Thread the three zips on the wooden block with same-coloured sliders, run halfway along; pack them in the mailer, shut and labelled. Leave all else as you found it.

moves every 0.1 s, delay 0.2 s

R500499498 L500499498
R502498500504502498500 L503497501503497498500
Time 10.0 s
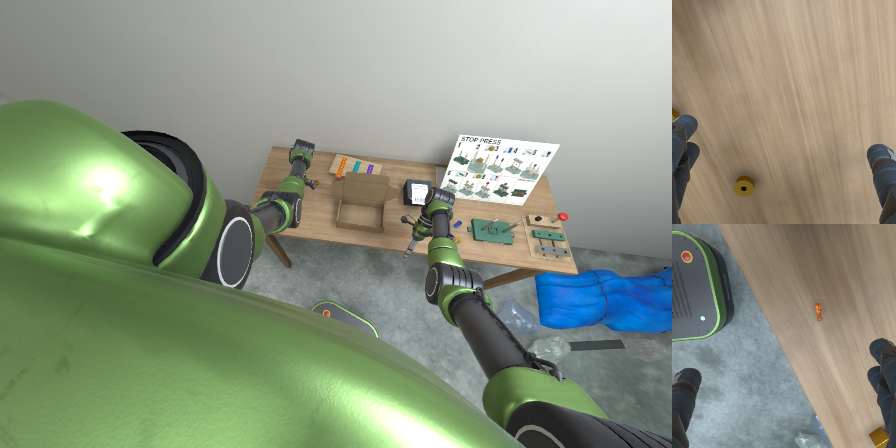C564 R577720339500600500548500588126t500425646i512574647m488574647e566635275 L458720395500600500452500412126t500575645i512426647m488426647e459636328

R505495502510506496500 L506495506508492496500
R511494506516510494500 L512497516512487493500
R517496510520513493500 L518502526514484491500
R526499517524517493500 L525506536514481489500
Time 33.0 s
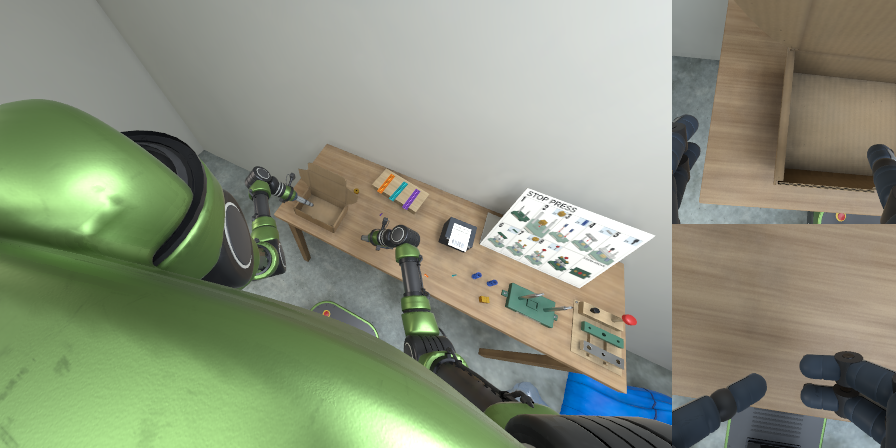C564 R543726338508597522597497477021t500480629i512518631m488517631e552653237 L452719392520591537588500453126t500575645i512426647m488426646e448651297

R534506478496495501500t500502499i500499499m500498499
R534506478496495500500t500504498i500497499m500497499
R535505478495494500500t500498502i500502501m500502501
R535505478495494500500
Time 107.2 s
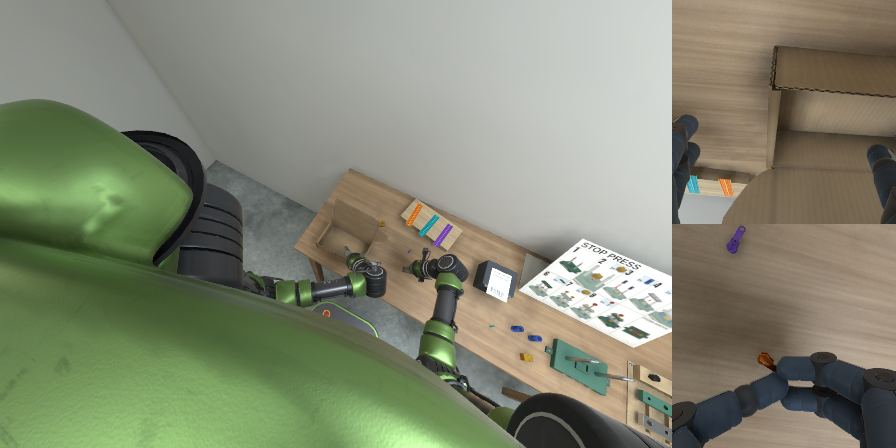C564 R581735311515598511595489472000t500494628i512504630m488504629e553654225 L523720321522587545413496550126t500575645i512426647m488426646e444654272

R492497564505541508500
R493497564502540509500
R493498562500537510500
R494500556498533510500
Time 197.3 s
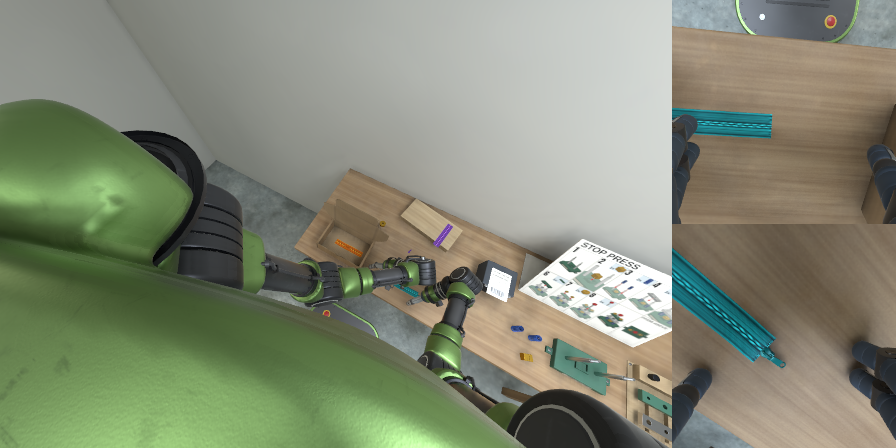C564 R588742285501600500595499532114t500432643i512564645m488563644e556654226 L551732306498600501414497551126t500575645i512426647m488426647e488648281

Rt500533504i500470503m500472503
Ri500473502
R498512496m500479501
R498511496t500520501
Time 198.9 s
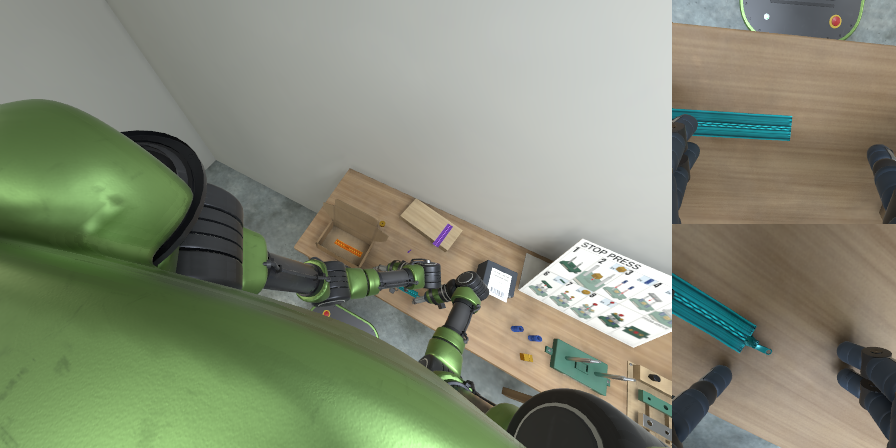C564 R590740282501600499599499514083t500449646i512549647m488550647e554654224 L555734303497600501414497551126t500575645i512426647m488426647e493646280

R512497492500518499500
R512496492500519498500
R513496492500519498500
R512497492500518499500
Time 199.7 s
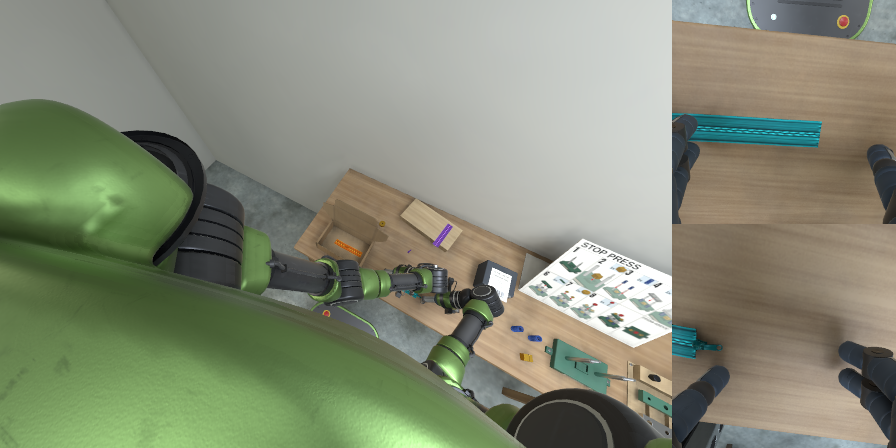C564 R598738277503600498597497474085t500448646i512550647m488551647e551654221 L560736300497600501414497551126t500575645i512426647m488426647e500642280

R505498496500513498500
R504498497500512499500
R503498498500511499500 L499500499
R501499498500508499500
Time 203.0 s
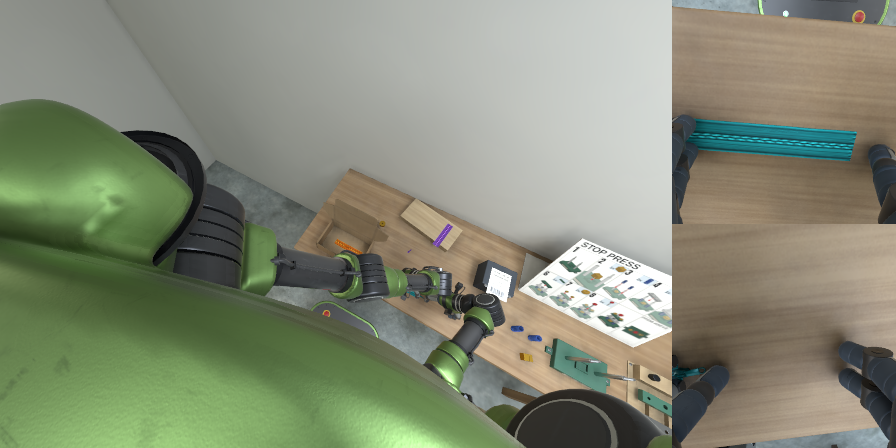C564 R602740276504600497586495449085t500448646i512550647m488551647e550654220 L567741298501600500415501552126t500576645i512425646m488425646e514633281

R495501504
R494501504 Lm500504502
R494501503 Lm500504502
R493501503t500498500 Lt500497501i500505502
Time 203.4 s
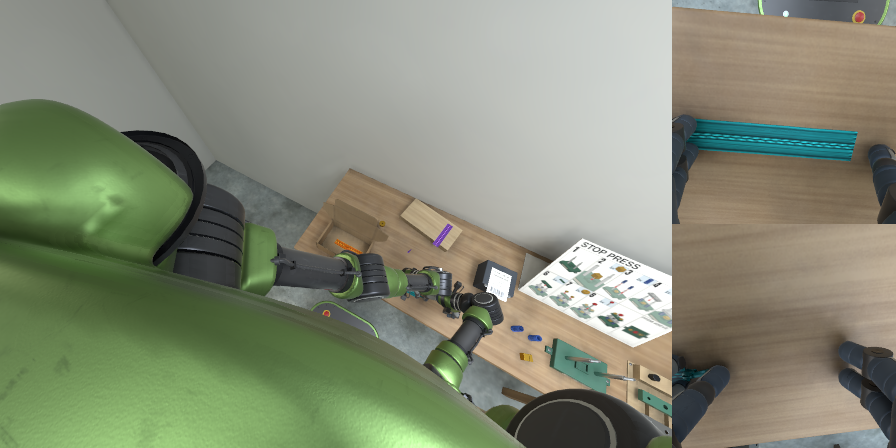C564 R601740277504600497585495448085t500449646i512550647m488551647e549654220 L567741298500600500415500552126t500576645i512425646m488425646e514633281

R493501503 Lm500505502
R493501503t500496500
R493501503
R493501504t500494499
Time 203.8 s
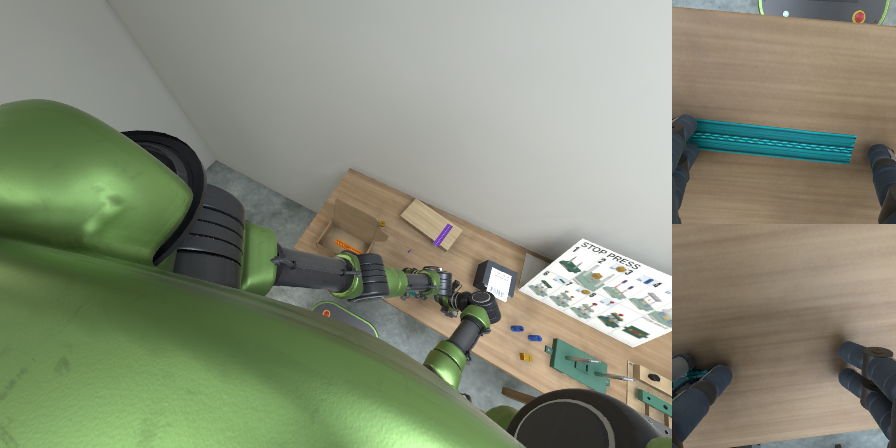C564 R599740278504600497585495448083t500451646i512550647m488551647e549654219 L567741298500600500415501552126t500576645i512425646m488425646e514633281

R493501504 Li500505502
Rt500493499
R497501501
R501501499t500493500
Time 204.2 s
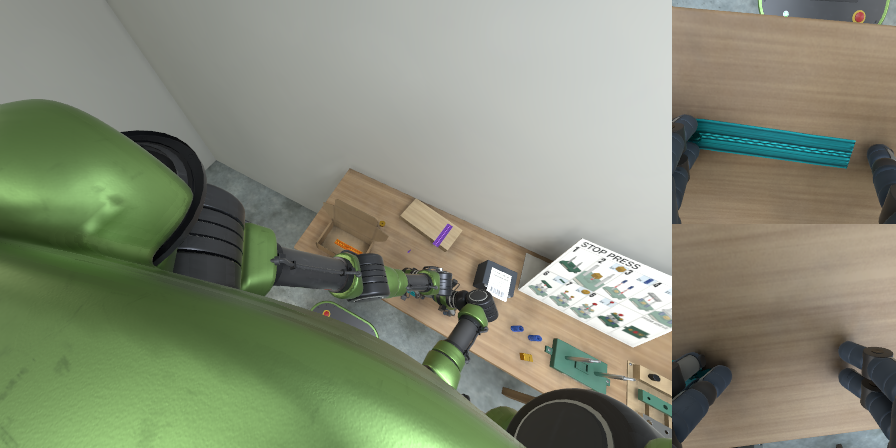C564 R597740279504600497585495448083t500450645i512550647m488551647e548654219 L567741298501600500415501552126t500575645i512426646m488426646e514633281

R504500497 Lm500505502
R505500496
R505500496 L493502500t500497501
L493499500
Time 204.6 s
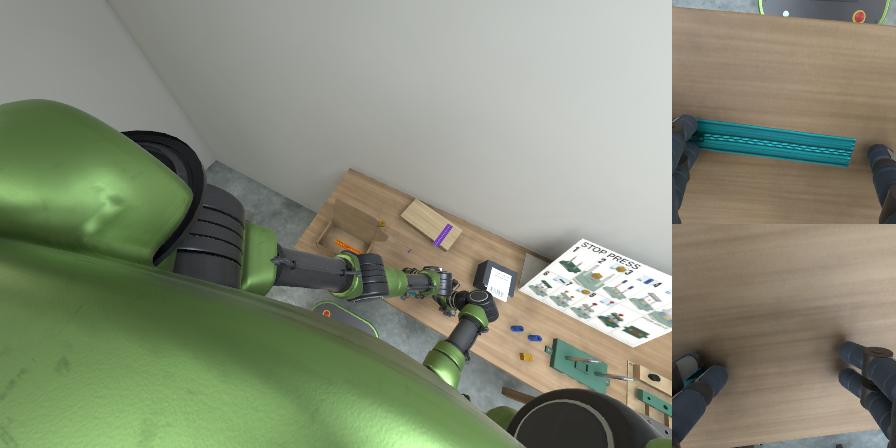C564 R598740279504600497585496448088t500446645i512550647m488551647e548654219 L567741298501600500415501552126t500575645i512426646m488426646e514633281

Rt500501500 L492495500
L488494502t500498500
Rt500504500 L486494504t500500499
Rt500504500 L488498504t500502499
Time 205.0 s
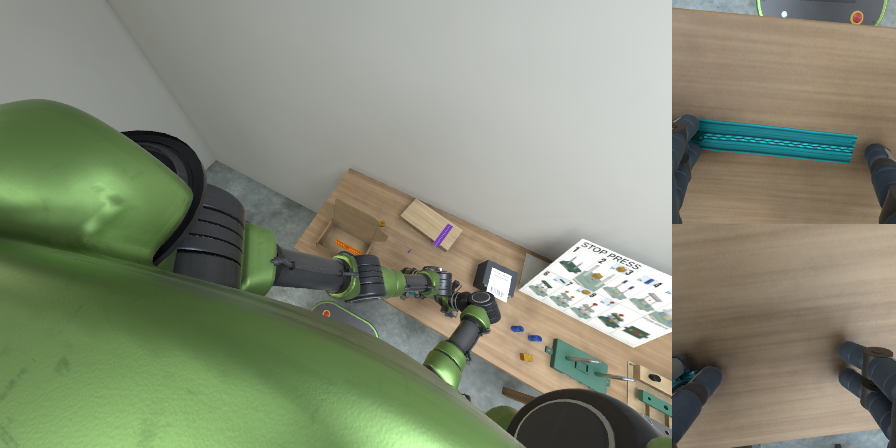C564 R599740278504600497585495448091t500442645i512550647m488551647e548654219 L566741298499600500415499552126t500573646i512428647m488427647e512634281

Rt500505500 L493501502i500498499m500498499
L496504501t500502500i500496499m500496499
L499505500m500496498
Rt500502501 L499505500i500497499
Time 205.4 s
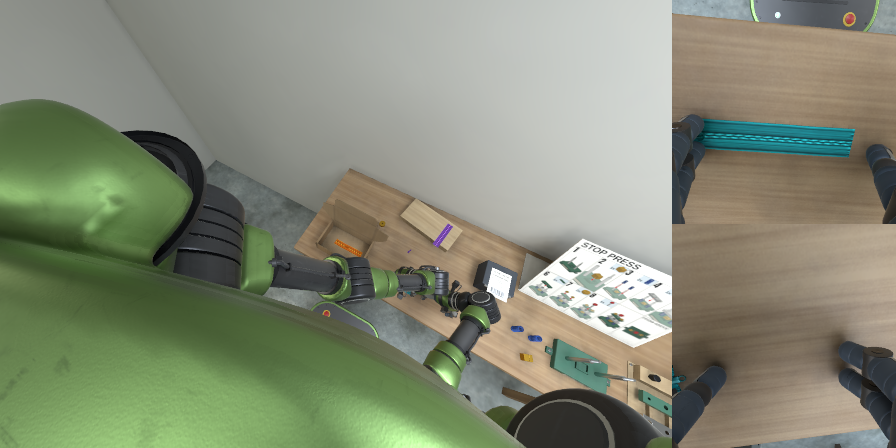C564 R599740277504600497585495448087t500446645i512550647m488551647e548654218 L563740299498600501415498552126t500574645i512430648m488430648e507638280

L498505499i500499499m500499499
hold
hold
Lm500501501
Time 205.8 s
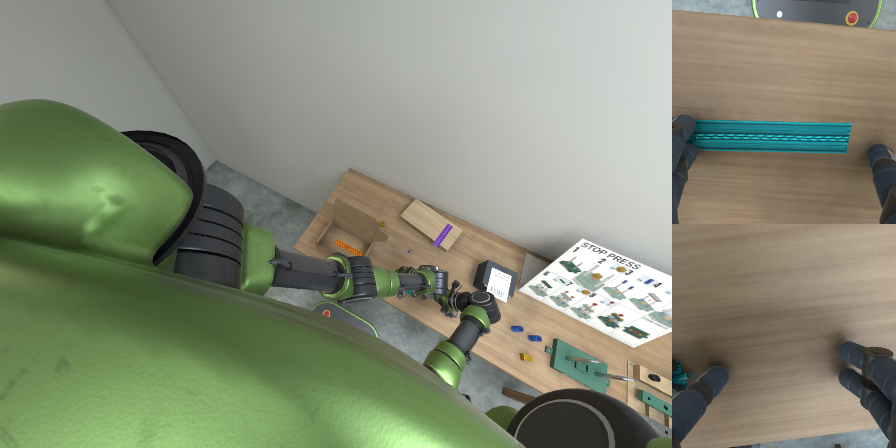C564 R599740278504600497585495448086t500448646i512550647m488551647e549654219 L563741299499600500415499552126t500575645i512424646m488425646e508637281

L497503499i500502501
Lm500502501
hold
Li500503502m500503502
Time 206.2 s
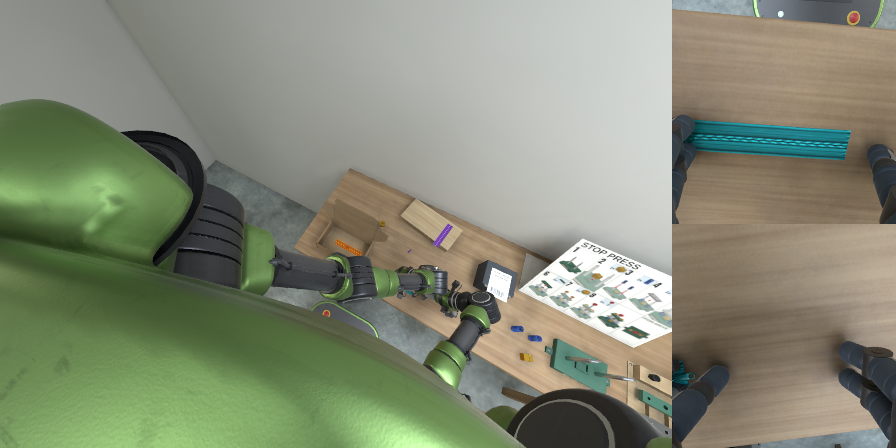C564 R599740278504600497585495448085t500448646i512550647m488551647e549654219 L564741299500600500414500552126t500575645i512424645m488424646e508637281

Lm500504502
R498501500 Li500504502
R496501501t500501500 Lm500504502
R494501502 Lm500505502
R493501502 Li500504502
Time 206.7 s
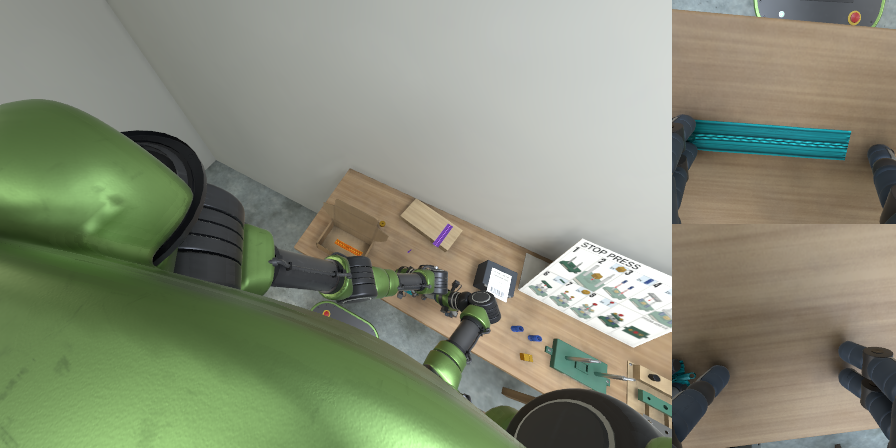C564 R599740278504600497585495448085t500448646i512550647m488551647e549654219 L564741299500600500415500552126t500576645i512425646m488424646e508638281

R493501503
R493501503t500498500 Lt500499501
R493501504 Lm500505502
R493501504t500497500
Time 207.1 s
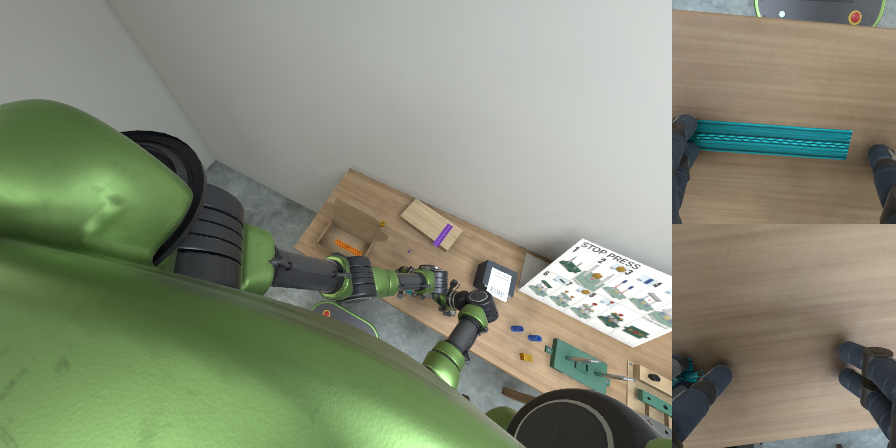C564 R597740279504600497585495448083t500450646i512550647m488551647e548654218 L564741299500600500415500552126t500576645i512425647m488425646e508638281

R492501504 Lt500498500i500504501
R492501504t500496500
R493501503
Rt500496499
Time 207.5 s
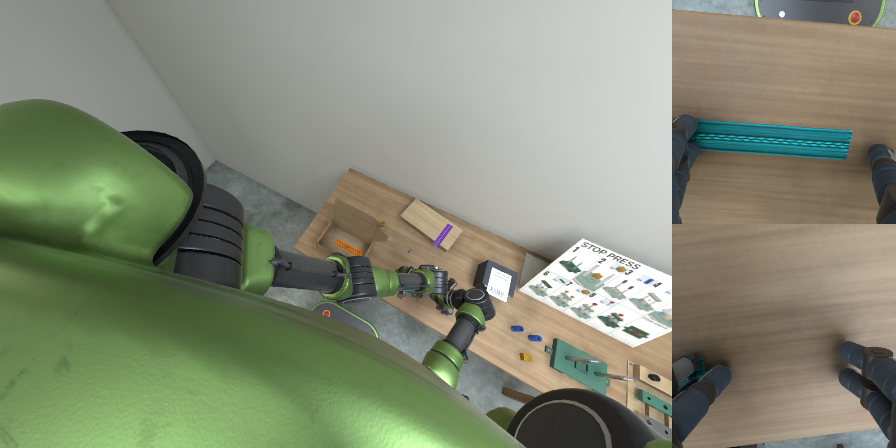C564 R595740280504600497585495448083t500450646i512550647m488551647e548654218 L564741299500600500415500552126t500575646i512426647m488425646e508638281

R498501500t500495499 Lm500505502
R502501497t500495499
R504500496t500495500 Li500504502m500506502
R505500496t500496500
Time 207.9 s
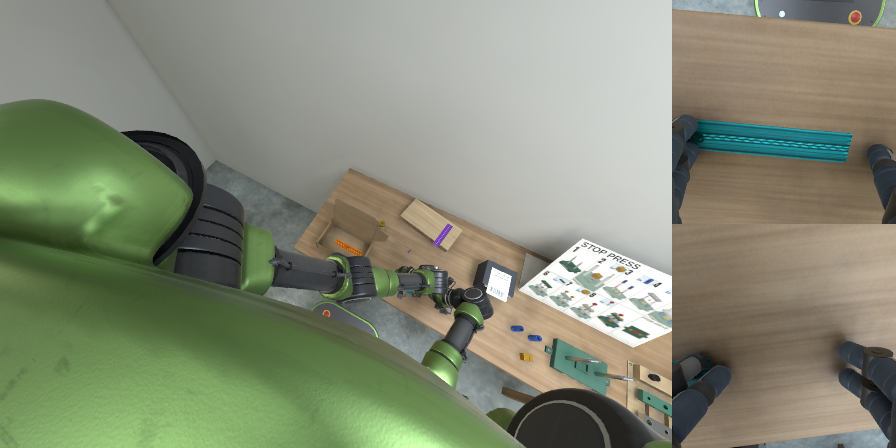C564 R594740280504600497585495448084t500449645i512550647m488551647e548654218 L564741299500600500415500552126t500575645i512426646m488425646e508638281

R505499496 L495501500
R505497496 L495497500
R506495496t500501500 L494493501t500500501
R506493496t500503500 L491489502
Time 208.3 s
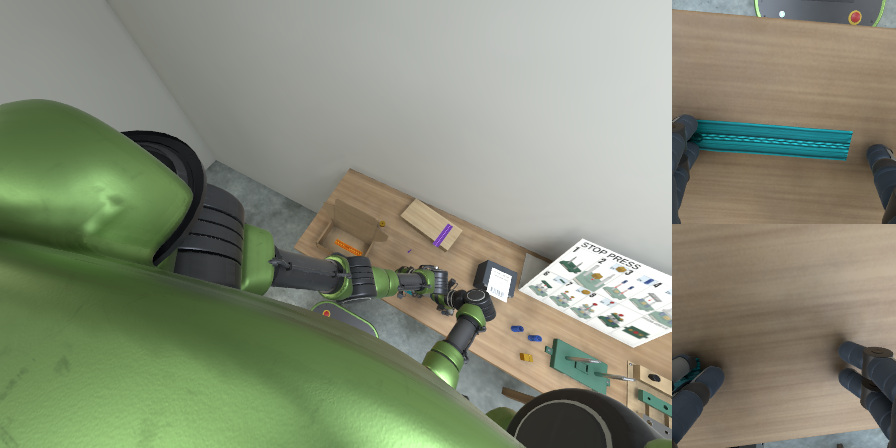C564 R596740279504600497585495448089t500444645i512550647m488551647e548654218 L564741299500600500415500552126t500574645i512426647m488426646e507638281

R507492495 L486486506t500501500
R507492494 L479485510i500499499m500498499
R506494494t500502501 L478488511i500497499m500496499
R504496496
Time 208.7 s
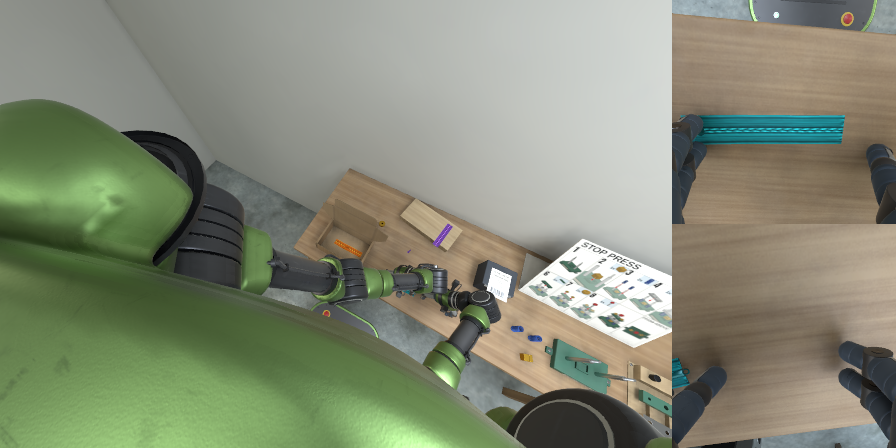C564 R598738277504600497585495448087t500446645i512550647m488551647e547654218 L560738300498600501415498552126t500575646i512429648m488431648e502641280

Lm500497499
L498499501
hold
hold
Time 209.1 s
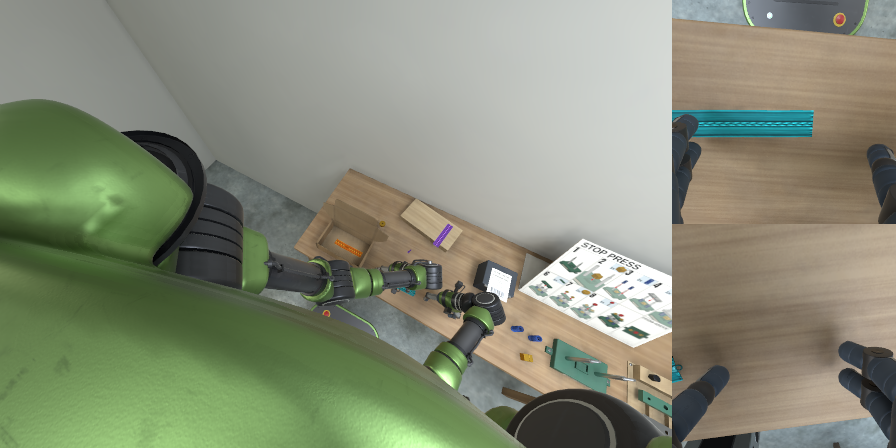C564 R600737276504600497585495448085t500448646i512550647m488551647e548654218 L556736303498600501415498552126t500575646i512426647m488427647e495645280

R493500508500495500500 L503505493500495500500
R488501515500491499500 L507509488500492500500
R488502514500491499500 L510510488500492500500
R493504508 L510507491
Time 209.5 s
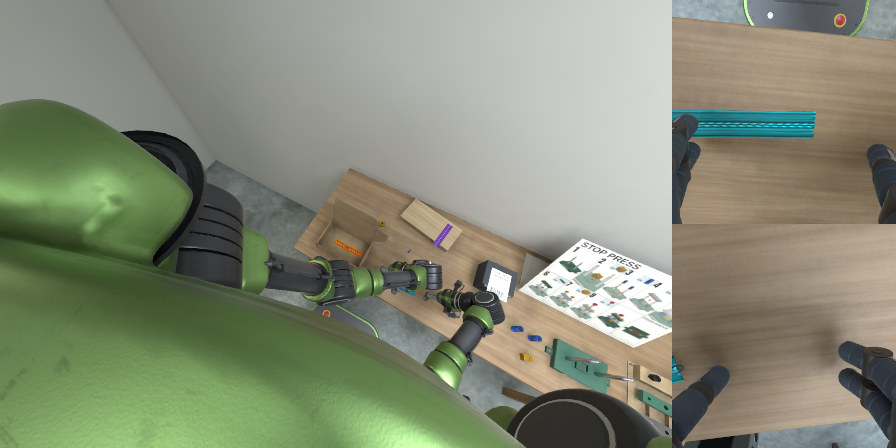C564 R599737277504600497586495450085t500448646i512550647m488551647e548654218 L557736302498600501413498550126t500575646i512426647m488426647e495645280

R497504502 L506505495
R498504500 L503504497
R498504500 L500504498
R498504500 L499504499
